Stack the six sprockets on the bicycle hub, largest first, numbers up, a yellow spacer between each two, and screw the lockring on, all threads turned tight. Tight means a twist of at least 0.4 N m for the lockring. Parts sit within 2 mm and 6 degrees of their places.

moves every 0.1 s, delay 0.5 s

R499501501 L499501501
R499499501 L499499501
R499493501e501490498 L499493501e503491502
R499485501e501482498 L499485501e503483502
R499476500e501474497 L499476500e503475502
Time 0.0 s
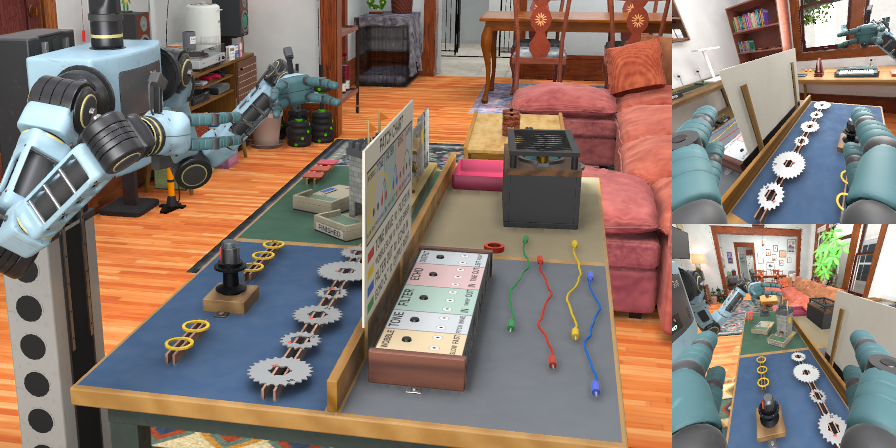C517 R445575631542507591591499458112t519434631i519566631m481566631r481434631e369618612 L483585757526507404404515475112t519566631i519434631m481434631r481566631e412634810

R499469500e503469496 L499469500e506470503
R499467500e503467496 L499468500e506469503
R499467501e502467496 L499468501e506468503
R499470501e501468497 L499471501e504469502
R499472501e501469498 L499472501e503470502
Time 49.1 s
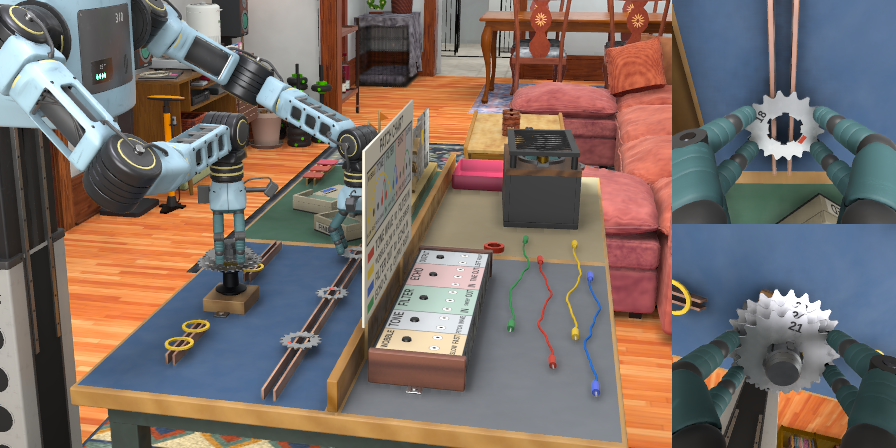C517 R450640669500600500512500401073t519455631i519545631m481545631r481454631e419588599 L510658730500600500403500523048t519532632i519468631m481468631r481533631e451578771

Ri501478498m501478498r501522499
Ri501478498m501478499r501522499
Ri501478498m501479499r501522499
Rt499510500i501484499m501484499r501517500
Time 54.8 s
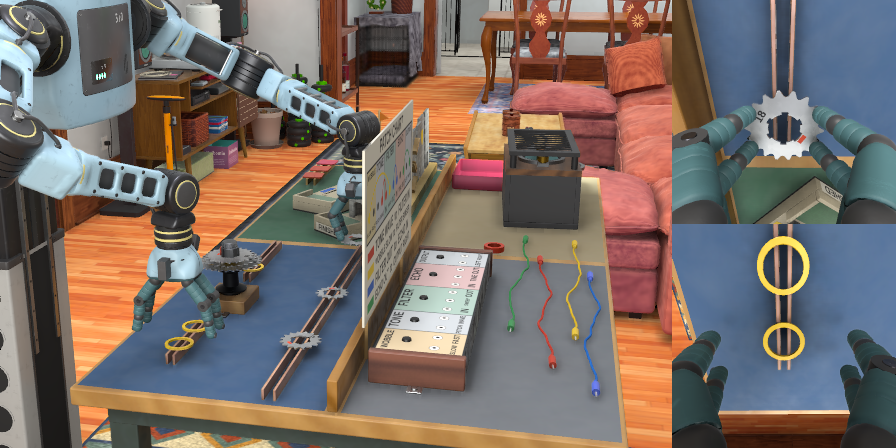C517 R435652614500600500597500477097t519444631i519557632m481557632r481443631e387568562 L510651730500600500403500523048t519532631i519468632m481468631r481533631e451575773

R499510500t500514485i500484483m500483482r500516484
R499510501t500505494
R499511501t500503497i500495494m500495494r500505494
R499511500500500499500i500497497m500496495r500502497
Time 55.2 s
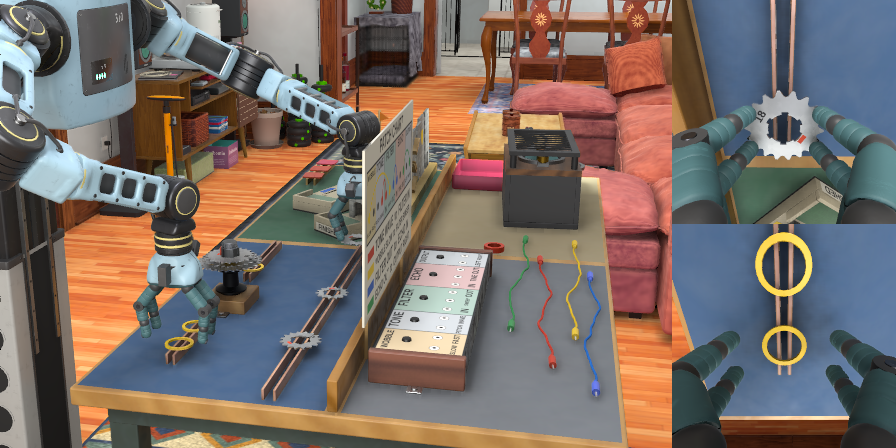C517 R435656614499600500597501477069t519459627i519544629m481545630r481456628e388570563 L510651730500600500403500523048t519532631i519468632m481468631r481533631e451575773

R499511500i500498500m500499500r500502500
R499511500t500501499i500499499m500497497r500501499
R499511500t500502499i500495498m500496499r500504498
R499509500t500500499i500500499m500499498r500500499
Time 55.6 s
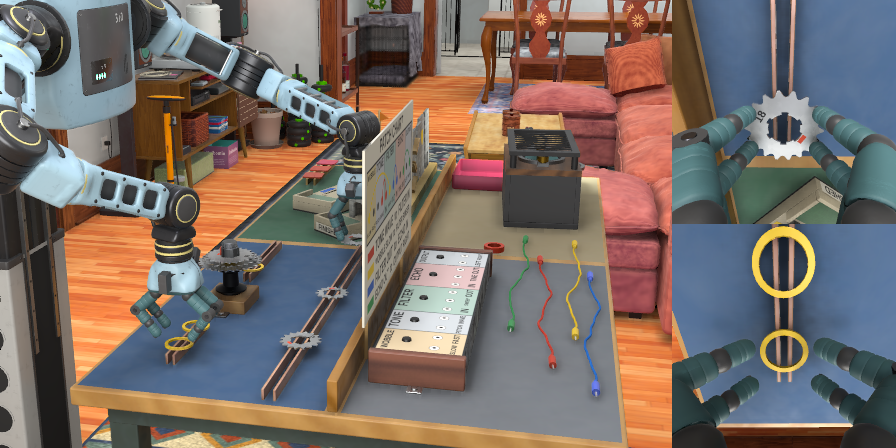C517 R434658614499600500597501477043t519470614i519529614m481530615r481471614e388571564 L510651730500600500403500523048t519532631i519468632m481468631r481533631e451575773

R499506500t500502499i500497499m500497499r500503499
Rt500499500i500502500m500501499r500498500
hold
hold
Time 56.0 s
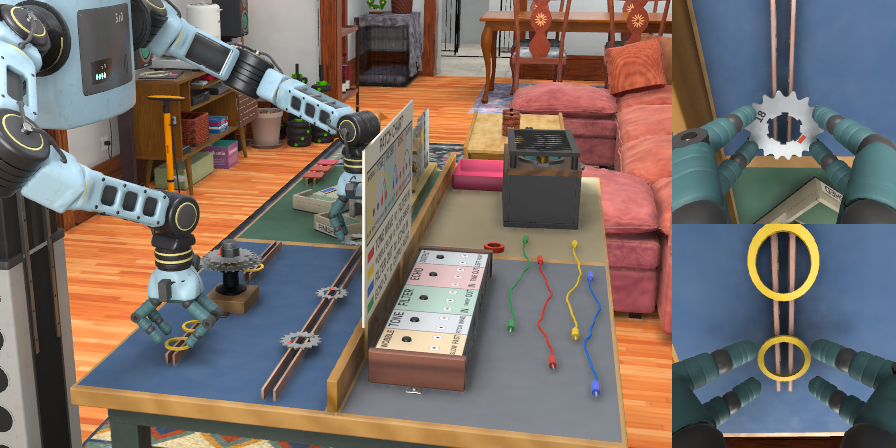C517 R434661614500600500597500477039t519473612i519528613m481528613r481473612e388572564 L510651730500600500403500523048t519532631i519468632m481468631r481533631e451575773

Rt500502498i500498498m500498498r500502498
hold
Rt500503498i500497498m500497498r500503498
Rt500504499i500497499m500497499r500504499
